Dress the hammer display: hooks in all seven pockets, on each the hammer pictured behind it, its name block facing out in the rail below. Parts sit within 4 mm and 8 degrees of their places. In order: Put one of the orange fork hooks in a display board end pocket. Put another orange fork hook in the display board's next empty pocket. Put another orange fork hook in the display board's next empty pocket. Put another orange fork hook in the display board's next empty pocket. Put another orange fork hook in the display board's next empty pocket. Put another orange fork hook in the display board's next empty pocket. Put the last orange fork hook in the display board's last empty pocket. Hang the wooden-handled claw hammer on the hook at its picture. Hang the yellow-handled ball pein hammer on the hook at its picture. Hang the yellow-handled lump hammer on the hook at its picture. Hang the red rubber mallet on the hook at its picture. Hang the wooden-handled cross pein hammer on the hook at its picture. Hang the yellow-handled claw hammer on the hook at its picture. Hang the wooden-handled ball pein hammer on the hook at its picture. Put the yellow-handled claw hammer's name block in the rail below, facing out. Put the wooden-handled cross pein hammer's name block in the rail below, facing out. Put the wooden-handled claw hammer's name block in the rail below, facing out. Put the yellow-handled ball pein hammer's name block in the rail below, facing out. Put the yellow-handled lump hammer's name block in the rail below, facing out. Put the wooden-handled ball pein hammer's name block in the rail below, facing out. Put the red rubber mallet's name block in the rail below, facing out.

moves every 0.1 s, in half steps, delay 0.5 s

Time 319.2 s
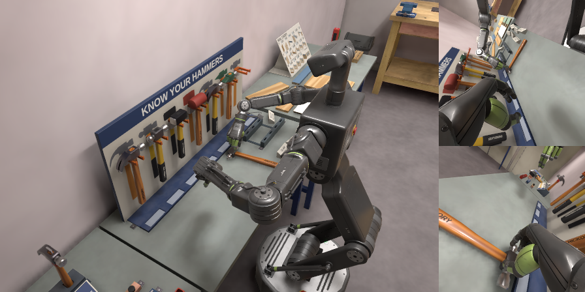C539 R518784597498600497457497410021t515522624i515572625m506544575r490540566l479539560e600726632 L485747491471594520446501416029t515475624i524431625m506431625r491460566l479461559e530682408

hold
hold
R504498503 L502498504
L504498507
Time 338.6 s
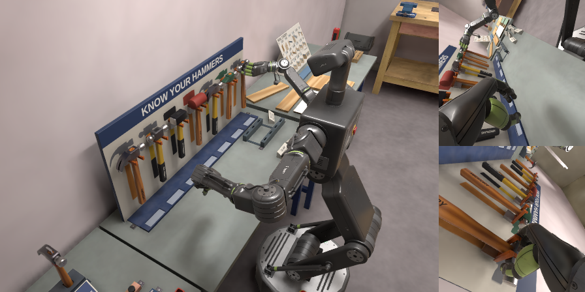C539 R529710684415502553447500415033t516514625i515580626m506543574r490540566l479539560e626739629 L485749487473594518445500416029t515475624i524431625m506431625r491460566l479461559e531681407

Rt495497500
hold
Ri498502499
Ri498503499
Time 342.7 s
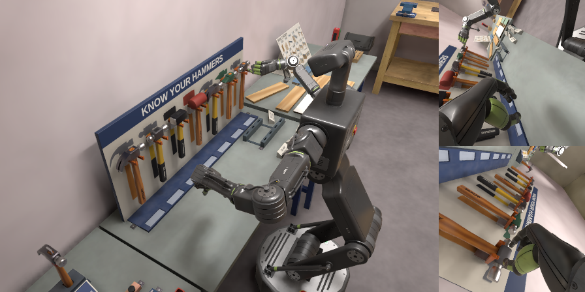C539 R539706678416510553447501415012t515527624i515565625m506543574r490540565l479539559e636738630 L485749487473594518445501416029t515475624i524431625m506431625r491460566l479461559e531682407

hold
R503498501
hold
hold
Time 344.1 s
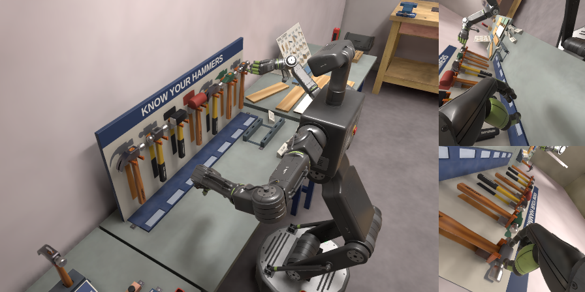C539 R540707677416510553447501415017t515524625i515569626m506543575r490540566l479539560e637738629 L485749487473594518445501416029t515475624i524431625m506431625r491460566l479461559e531682407

R505498497
hold
hold
hold
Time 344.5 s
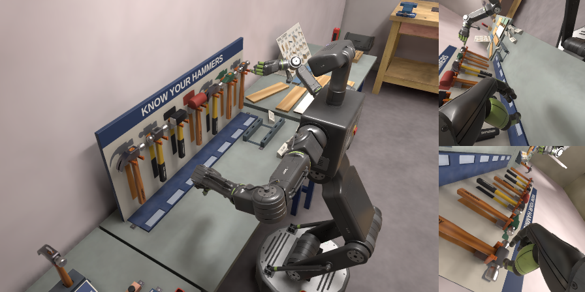C539 R544706675416510553447501415017t515524625i515569626m506543575r490540566l479539560e641739628 L485749487473594518445501416029t515475624i524431625m506431625r491460566l479461559e531682407

Rt500498500i499504500
Rt500485501i499520499m499503510r500499504l500500501
Rt500464498i501539494m498527535r498509529l500500515
Rt500450487i503548486m497565538r496544547l496519539
Rt500456482i504536485m499579520r496580535l492561539
Rt498474484i503519490m500556500r498575510l490581510
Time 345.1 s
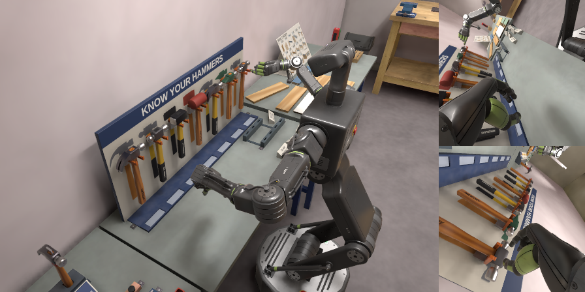C539 R544706675416510553447501415017t515524625i515569626m506543575r490540566l479539560e641739628 L485749487473594518445501416029t515475624i524431625m506431625r491460566l479461559e531682407

Rt500490491i504511493r502542493l494565484
Rt501497496m500510495r502515493
Rr501509495l500508491
R505506493498500496500t501507507i500487510m500490509r500493508l503489510
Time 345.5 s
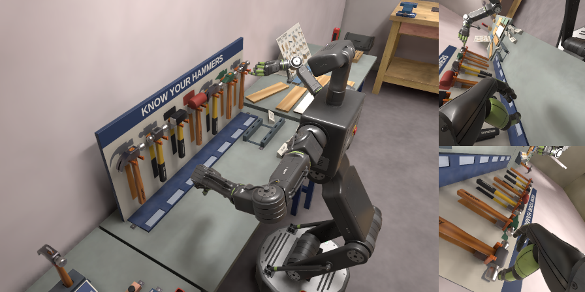C539 R544706675416510553447501415096t515481620i517614617m504587616r486564609l477546591e641739628 L485749487473594518445501416029t515475624i524431625m506431625r491460566l479461559e531682407

R513520477493500490500t500512510i500487511m500489510r500491508
R522536459489500483500i500486510m500488509r500488509l502488510e543500487
R529552447485500476500t500509506m500489507
R534562435482500473500i500493504m500494503r500495503
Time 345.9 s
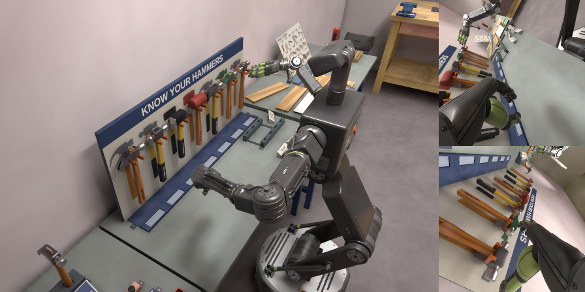C539 R544706675416510553447501415096t515464606i521630608m504628609r488625608l469622587e641739628 L485749487473594518445501416029t515475624i524431625m506431625r491460566l479461559e531682407

R536566430481500472500t500504502i500495503m500495503r500495503l499502499 L502498499
R536566427481500472500t500504502
R536566427481500472500t500504502m500501500
R536564427481500472500t500500499i500497501m500498500
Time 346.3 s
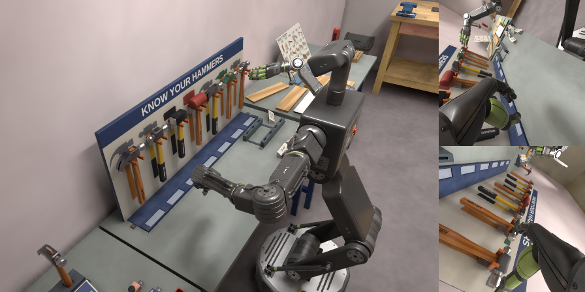C539 R547713669417521552447501415096t515475616i521615619m504617619r487616616l473607600e649739625 L485748487473594518445501416029t515475624i524431625m506431625r491460566l479461559e531682407

R537564424481500472500t500501500i500499500m500499500
R538564422481500472500t500503501i500499500
R538562422482500473500t500508503i500498501m500499501
R538560422483500475500
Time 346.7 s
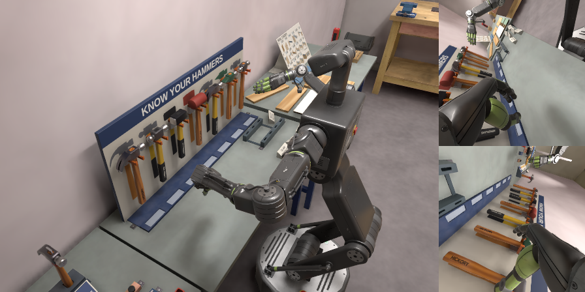C539 R555729653425545548446500416096t515481620i521610622m504611623r488611619l472607600e660740619 L485748487473594518445501416029t515475624i524431625m506431625r491460566l479461559e531682407

R539558423483500475500i500498501
R539558423484498474500t500496499i500503499m500501500l500501499
R538560422485498476500m500501500
R536562423484500477500
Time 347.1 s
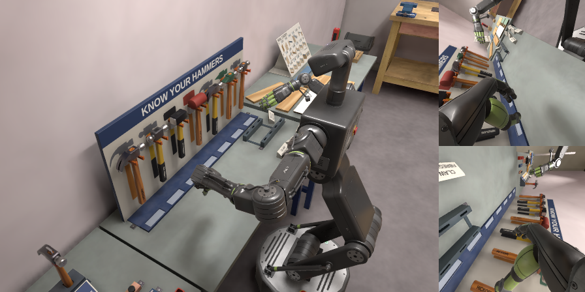C539 R564744636437566541446500416096t515484621i521608622m504610623r488611620l472608600e669740613 L485748487473594518445501416029t515475624i524431625m506431625r491460566l479461559e531682407

R536564425484500477500l499503498
R530566437485500481500t500499500l499503498e516510462
R523572454490500485500
R514568475493500490500
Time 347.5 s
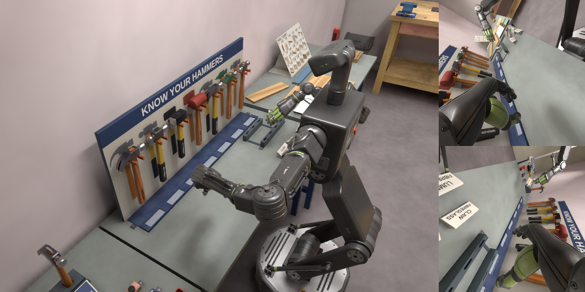C539 R573757619451581532446500416096t515487622i521608623m504610624r488611620l472607600e676740606 L485748487473594518445501416029t515475624i524431625m506431625r491460566l479461559e531682407

R506556490495500496500
R502536499
R501516502
hold
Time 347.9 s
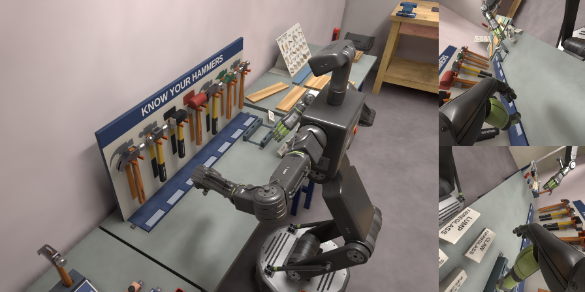C539 R580772604464590523446499416096t515484621i521609622m504610624r488611620l472607600e679742598 L485748487473594518445501416029t515475624i524431625m506431625r491460566l479461559e531682407

hold
hold
hold
R499498503
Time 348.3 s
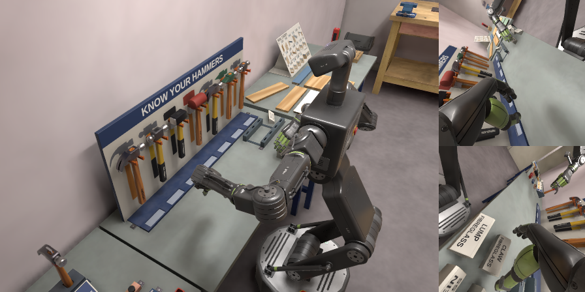C539 R582783601467592520446499416096t515484621i521609622m504610624r488611620l472607600e680743595 L485748487473594518445501416029t515475624i524431625m506431625r491460566l479461559e531682407

R498498505
hold
R499500503
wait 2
R501512502
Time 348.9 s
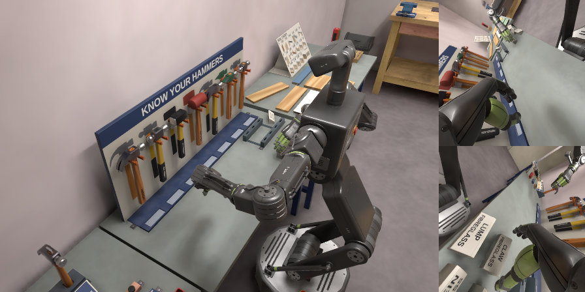C539 R581783601467592520446499416096t515484621i521609622m504610624r488611620l472607600e680743596 L485748487473594518445501416029t515475624i524431625m506431625r491460566l479461559e531682407

R501526502
R500532500
R500530500
R501528502e496510484
R501528502
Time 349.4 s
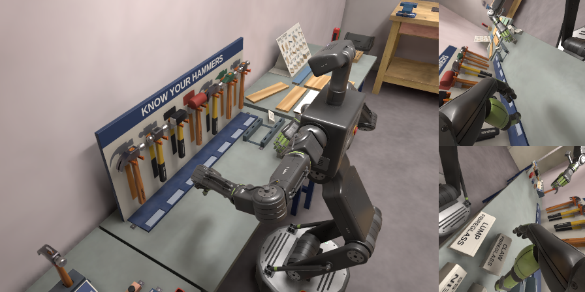C539 R581784602467592521446499416096t515484621i521609622m504610624r488611620l472607600e679743595 L485748487473594518445501416029t515475624i524431625m506431625r491460566l479461559e531682407

R501516502
hold
hold
Rt500505503i500494503m500494502r500494502l500493504
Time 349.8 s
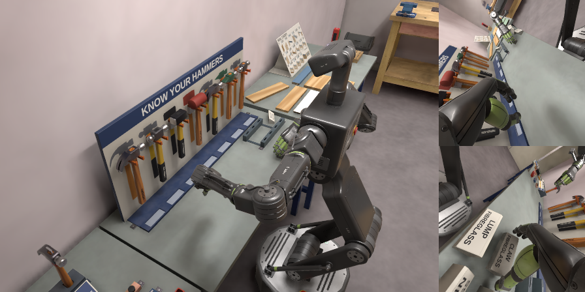C539 R581791602467592520446499416096t515484621i521609622m504610624r488611620l472607600e679744593 L485748487473594518445501416029t515475624i524431625m506431625r491460566l479461559e531682407

Rt500512503i500488503m500487502r500488502l500490506
Rt500512502i500488502m500488501
Rt500504501i500499500m500500501r500496500l500501500
Rt500513503i500499501m500500501r500501500
R498500501t500525504i500492503m500496501
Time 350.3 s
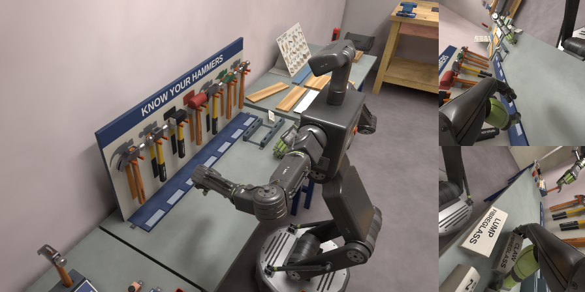C539 R581793602467592520446499416096t515484621i521609622m504610624r488610620l472607600e679745592 L485748487473594518445501416029t515475624i524431625m506431625r491460566l479461559e531682407

Rt500527503i499486503m500492500
Rt500526503i499482504m500487500r500499500l500501500
R501500502t500526503i499479505r500496500l500499501
hold
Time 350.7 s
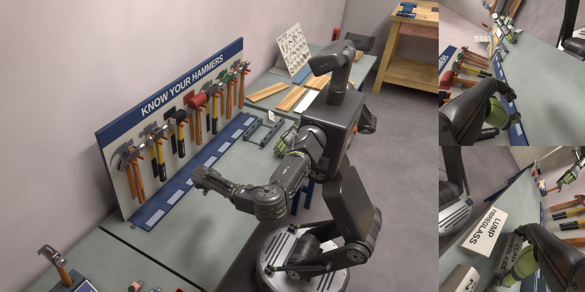C539 R581793602467592520446499416096t515490623i521603624m504603626r488600621l472598606e679745592 L485748487473594518445501416029t515475624i524431625m506431625r491460566l479461559e531682407

hold
R501480502t501529503r500496501
R501458502
R498442501
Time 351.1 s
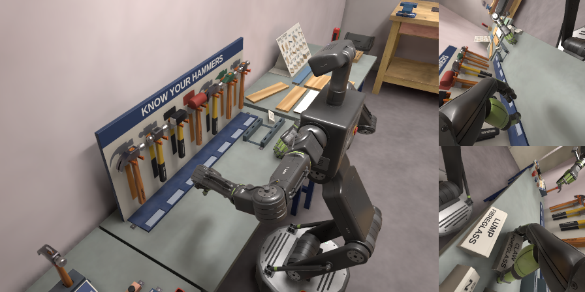C539 R581793602467592520446499416096t515494624i521605624m504603625r488600621l472599605e678745592 L485748487473594518445501416029t515475624i524431625m506431625r491460566l479461559e531682407

R496436502
R487440505
R470450507
R442468510e438528541
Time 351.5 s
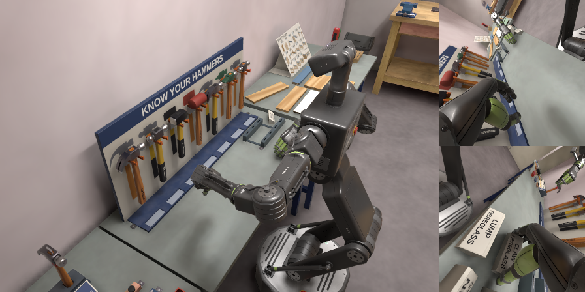C539 R581788602467592520446499416096t515492624i521605625m504602626r487596622l473596607e679744594 L485748487473594518445501416029t515475624i524431625m506431625r491460566l479461559e531682407

R417486514e409540543
R401496518e394540539
R394500517e387534534
R392502518e384528524
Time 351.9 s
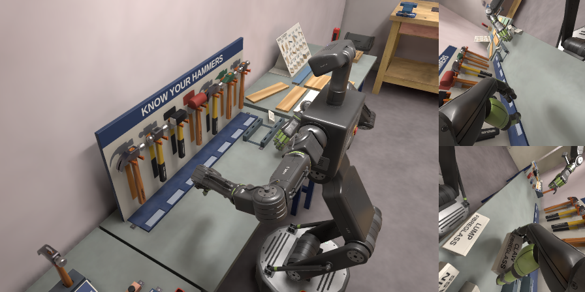C539 R578776602467592521446499416096t515492624i521605625m504602626r487595622l473596607e676743600 L485748487473594518445501416029t515475624i524431625m506431625r491460566l479461559e531682407

R394502517500498500500e387522516
R393500515
R395500514
R394498517
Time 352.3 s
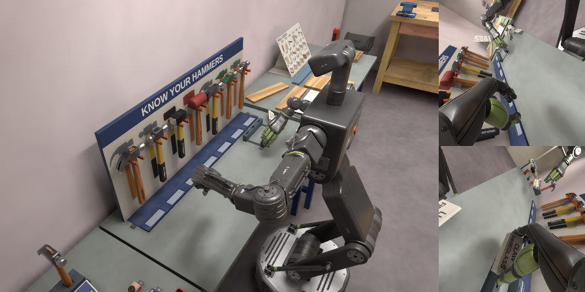C539 R558775605467592521446500416096t515492624i521605625m504602626r487595622l473596607e654751609 L485748487473594518445500416029t515475624i524431625m506431625r491460566l479461559e531682407

R394500517500500504500
R397502518
R402508519501498502500
R419522522501498502500e421482487
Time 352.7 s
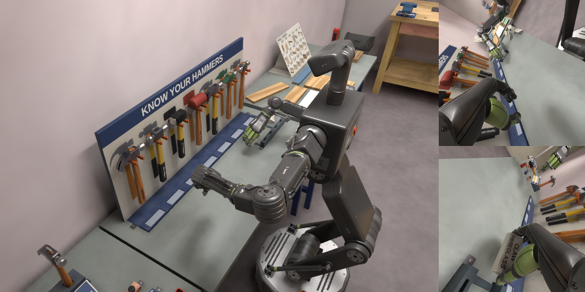C539 R534775609468593520446500416096t515492624i521605625m504602626r487595622l473596607e629754612 L485749487473594518445501416029t515475624i524431625m506431625r491460566l479461559e531682407

R439538521
R462542518
R481536515
R493522508
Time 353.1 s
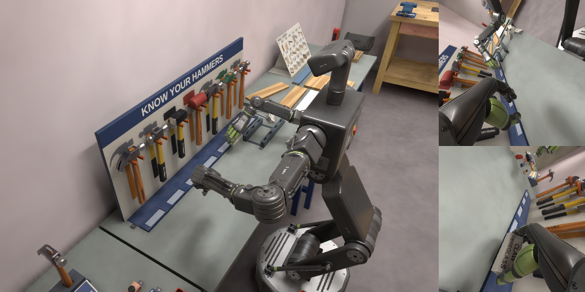C539 R511776612467592520447500415096t515492624i521605625m504602626r487595622l473596606e608750612 L485749487473594518445501416029t515475624i524431625m506431625r491460566l479461559e531682407

Rt501528503i498480504m501489500
hold
hold
hold
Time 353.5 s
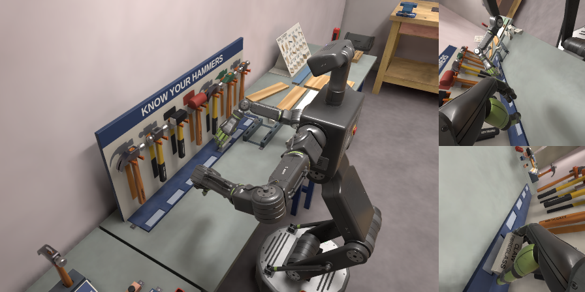C539 R501785616467592520447500415096t515492624i521605625m504602626r487595622l473596606e598748610 L485749487473594518445501416029t515475624i524431625m506431625r491460566l479461559e531681407

hold
hold
R504496500
hold
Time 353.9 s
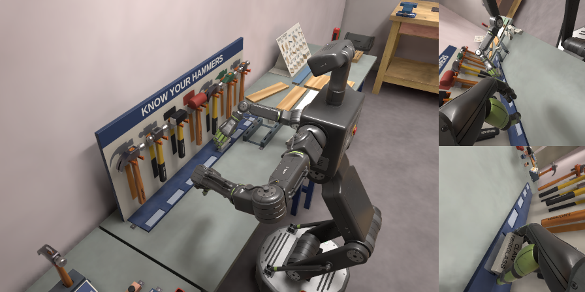C539 R500786616466592520447499415096t515492624i521604625m504602626r487595622l473596606e598748609 L485749487473594518445501416029t515475624i524431625m506431625r491460566l479461559e531681407

R504498500
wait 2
R505506497504500507500
R506514495506500512500
R509516495506500512500t500527503i499481504
R505512497506500511500
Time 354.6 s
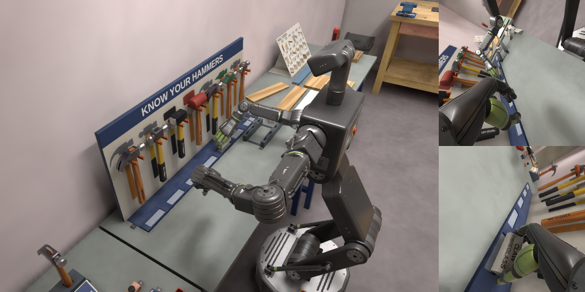C539 R501786616466592520447499415096t515492624i521604625m504602626r487595622l473596606e598748609 L485749487473594518445501416029t515475624i524431625m506431625r491460566l479461559e531681407

R504510500504500507500
R504506498
R504502498499500498500
R505500497495500494500
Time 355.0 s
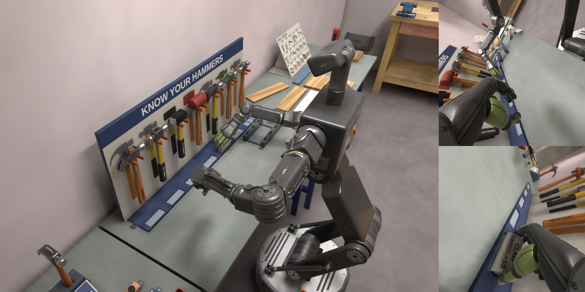C539 R501788615460589523447499415096t515492624i521604625m504602626r487595622l473596606e602751608 L485749487473594518445501416029t515475624i524431625m506431625r491460566l479461559e531681407

R501500502491500487500
R497502504488500481500
R497502504491500487500
hold
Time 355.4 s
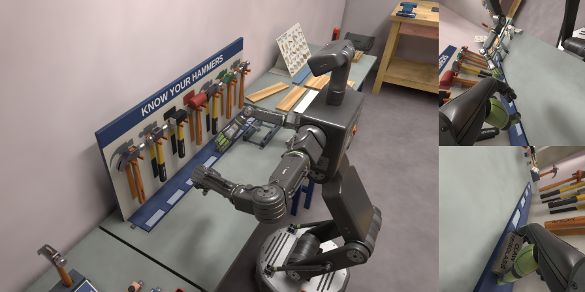C539 R502790615458588525447499415096t515492624i521604625m504602626r487595622l473596606e604752607 L485749487473594518445501416029t515475624i524431625m506431625r491460566l479461559e531681407

hold
R504498500t500520503i499486503m501492500
Rt500507501i500495501m500497500l500501500
R503498501t500499500i500501500m500501500r500501500
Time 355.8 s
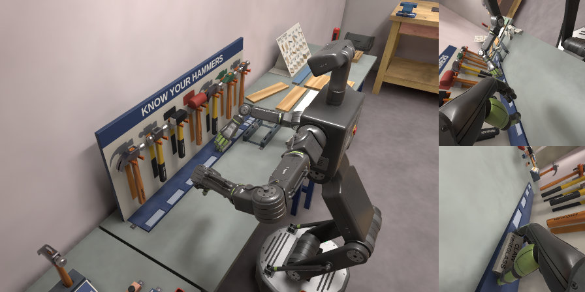C539 R501791615468593518447498415096t515492624i521604625m504602626r487595622l473596606e599749608 L485749487473594518445501416029t515475624i524431625m506431625r491460566l479461559e531681407

Rt500497499i500503499m500503500r500504500l500503499
R503496501t500496499i500505498m500505499r500504500l500504498
R504492500t501489495i500510495m500511496r500518496l500512493
R507478496t501491495i500507496m500508496r500515496
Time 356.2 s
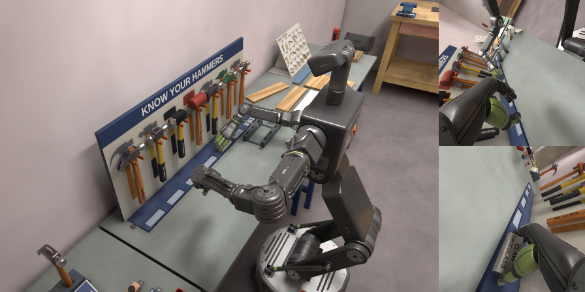C539 R501791615468593518447498415096t514492624i521604625m504602625r487595622l473596606e599749608 L485749487473594518445501416029t515475624i524431625m506431625r491460566l479461559e531681407

R511466494t500495497i500502498
R512462494l499504497
R512466494t501500500
R510474497t500500499
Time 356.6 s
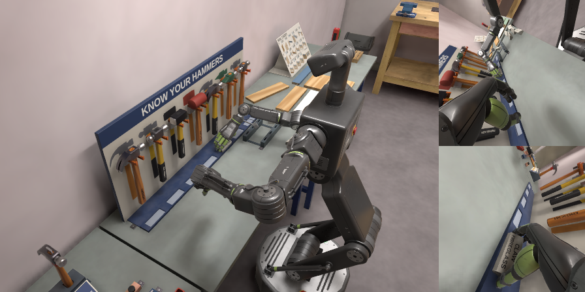C539 R502790615468593518447498415096t515485622i521610622m503609624r487603622l473601604e599749609 L485749487473594518445501416029t515475624i524431625m506431625r491460566l479461559e531681407

R506484499t500501499
R504490498t500501500l499503498
hold
R503496501
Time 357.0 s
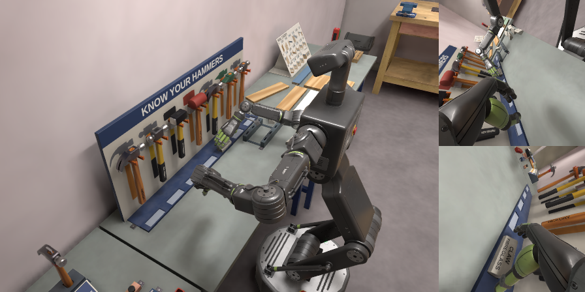C539 R504783614468593518447498415096t515481620i521612620m503613621r487613618l472609599e601749610 L485749487473594518445501416029t515475624i524431625m506431625r491460566l479461559e531681407

Rl501500500
Rl500499500
hold
R504498500
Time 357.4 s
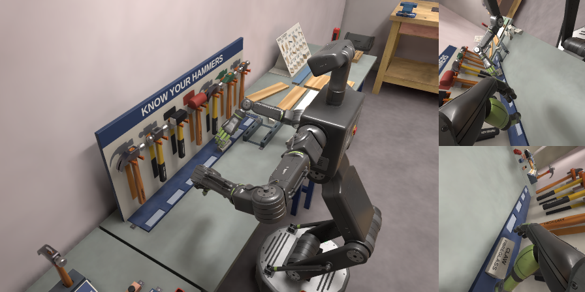C539 R504781613468593518447498415096t515481619i521612620m503613621r487613618l472611598e601749610 L485749487473594518445501416029t515475624i524431625m506431625r491460566l479461559e531681407

R517498502501510502500l499503498
R531498508505522504500
R549496513505534506500
R562494515506544508500l500500499
R574494516508554507500l501499500e584538463
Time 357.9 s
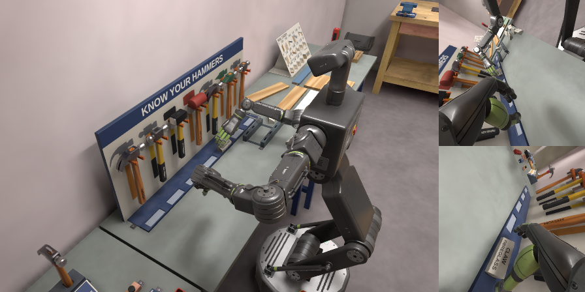C539 R504781613468593518447498415096t515481619i521612620m503613621r487613618l472608600e601749610 L485749487473594518445501416029t515475624i524431625m506431625r491460566l479461559e531681407

R578492516510558506500e579538448
R581490517510562506500
R580490519509562504500
R581490521510562502500
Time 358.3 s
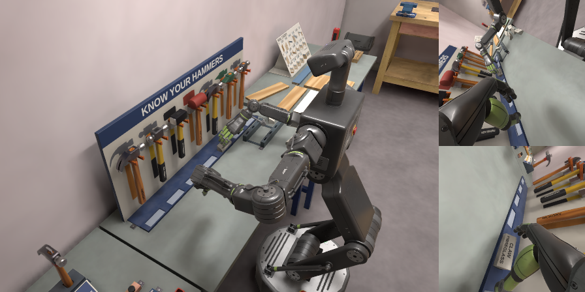C539 R514780616470591529428499430096t515481619i521612620m503613621r487613618l471611598e615755608 L485749487473594518445501416029t515475624i524431625m506431625r491460566l479461559e531681407

R580492524509564500500
R581492526506564499500e523514441
R579490527505562497500e518508461
R577490527504562498500e514502479
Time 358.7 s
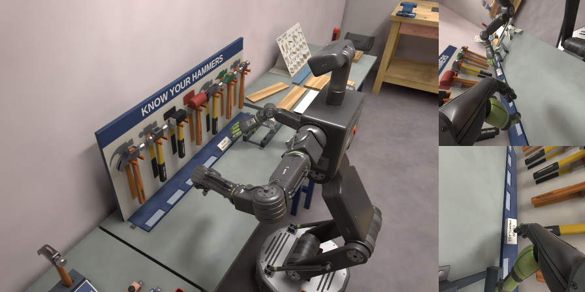C539 R531779620483587546405498468096t515481619i521612620m503613621r487613618l472610598e631762596 L485749487473594518445501416029t515475624i524431625m506431625r491460566l479461559e531682407

R576490530503562496500e507500487
R579492531501564497500e503500496
R578492534499564498500e497500504
R577490536499564498500e489502497
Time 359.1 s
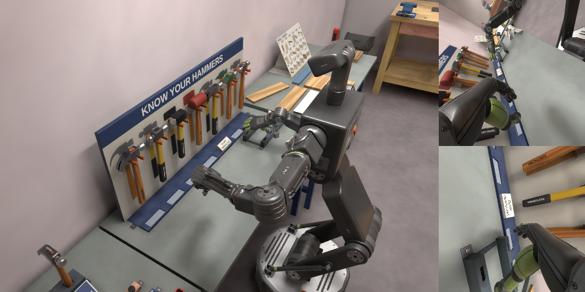C539 R549777626507584553401498515096t515481619i521612620m503613621r487613618l472610598e637765584 L485749487473594518445501416029t515475624i524431625m506431625r491460566l479461559e531682407

R577490536499562498500e481504490
R577492536498562501500e477504490
R577492539496564502500e475504495
R578492541496564505500
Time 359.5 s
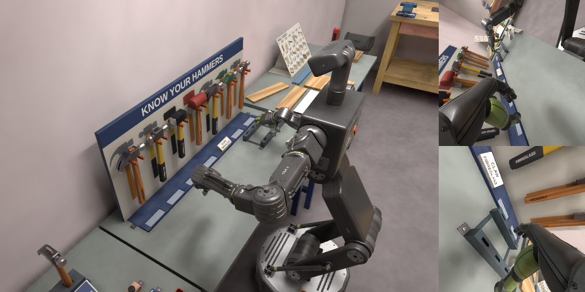C539 R567774632530584545419498558096t515481619i521612620m503613621r487613618l472610598e639765582 L485749487473594518445501416029t515475624i524431625m506431625r491460566l479461559e531682407

R578494541496562505500
R578494541497560506500
R578496543497562508500
R577500544498560510500
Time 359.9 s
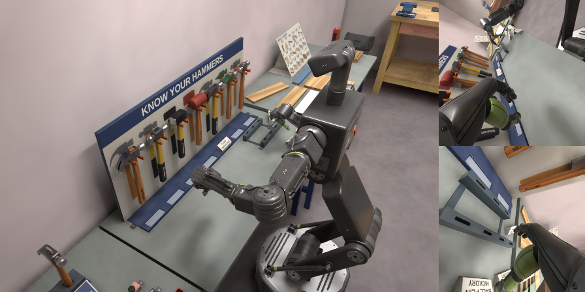C539 R584772639546585525454498589096t515481619i521612620m503613621r487613618l472610598e636766580 L485748487473594518445501416029t515475624i524431625m506431625r491460566l479461559e531682407

R573504541501558511500
R561512536502550508500
R546522528501540506500
R529536517503524505500e501500497
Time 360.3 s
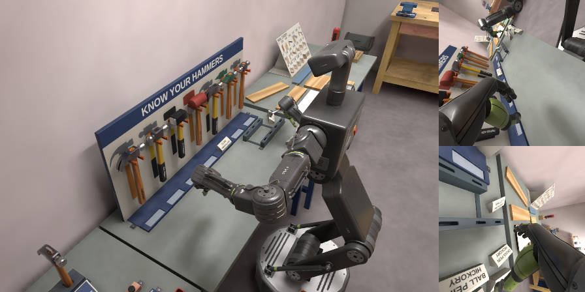C539 R601771647547588501500499600096t515481619i521612620m503613621r487613618l472610598e631766582 L485748487473594518445501416029t515475624i524431625m506431625r491460566l479461559e531682407

R514546509502512504500e509502486
R505538502
R500522500
R500512500500500500500
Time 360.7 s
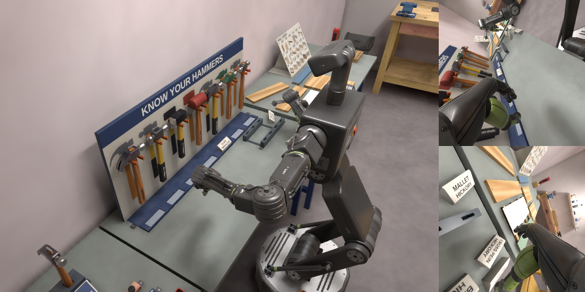C539 R614774654538591485537500593096t515481619i521612620m503613621r487613618l472610598e627765585 L485748487473594518445501416029t515475624i524431625m506431625r491460566l479461559e531682407

R501506502
hold
hold
hold
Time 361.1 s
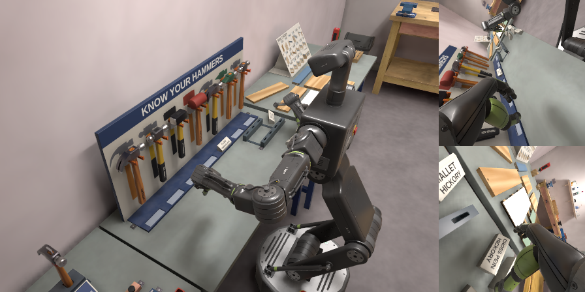C539 R615782655535592484542500591096t515481619i521612620m503613621r487613618l472610598e628766582 L485748487473594518445501416029t515475624i524431625m506431625r491460566l479461559e531682407

R501512502500502500500
R501528502502504499500
R501534502
R503532501
R503532501
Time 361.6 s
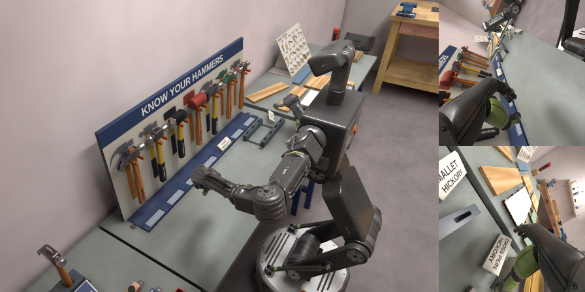C539 R615782655536592484542500591096t515481619i521612620m503613621r487613618l472610598e628766582 L485749487473594518445501416029t515475624i524431625m506431625r491460566l479461559e531682407

R500528500
R501516502
hold
R503500501
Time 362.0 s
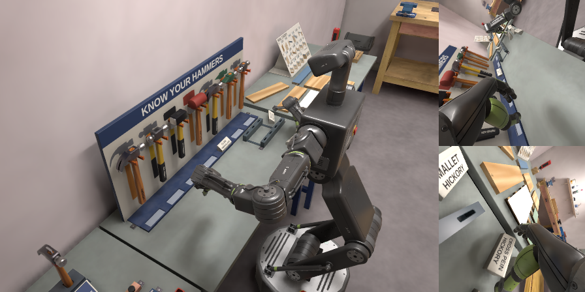C539 R615788655536592484544499590096t515481619i521612620m503613621r487613618l472610598e629766580 L485749487473594518445501416029t515475624i524431625m506431625r491460566l479461559e531682407

hold
hold
hold
R501500502
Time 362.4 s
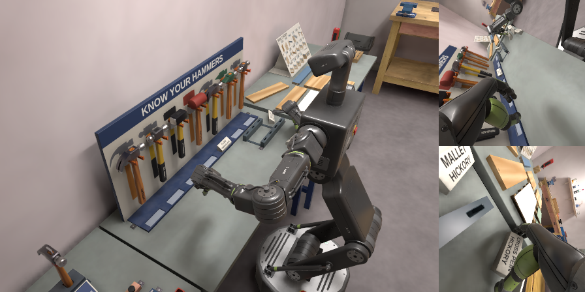C539 R615793655536592484544499590096t515481619i521612620m503613621r487613618l472610598e629766579 L485748487473594518445501416029t515475624i524431625m506431625r491460566l479461559e531682407

R499500503
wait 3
Rt500510505i500490505m501488504r500488503l500490507
hold
Rt500510504i500490504m500490503r500490502l500490506
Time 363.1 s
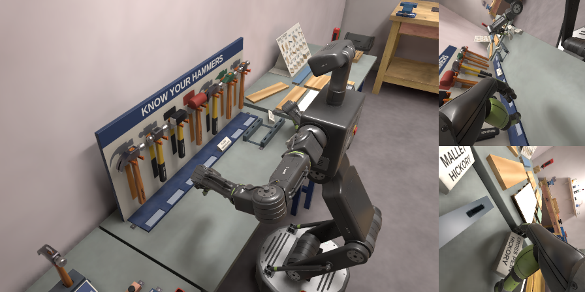C539 R615793655536592484544499590096t515481619i521612620m503613621r487613618l472610598e629766579 L485748487473594518445501416029t515475624i524431625m506431625r491460566l479461559e531682407

Rt500510502i500491502m500493501r500493501l500494503
Rt500502501i500501500m500498501r500498500l500499500
Rt500513503i500497501m500495501
Rt500525504i500491503m500493501
Rt501530504i500486503m500491500l500501500
